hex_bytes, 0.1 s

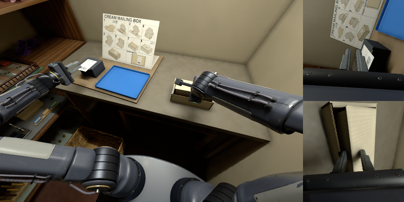R 216 445 406, 17 79 58, 23 -61 76, 32. L -409 387 553, 41 10 91, 13 98 -17, 12. Base. Head 16 52. Camera 545, 0 79 61, 100 0 0

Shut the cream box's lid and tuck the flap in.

8057FF7FD800800800BA47598057A485E7E189FE3D800800800800800
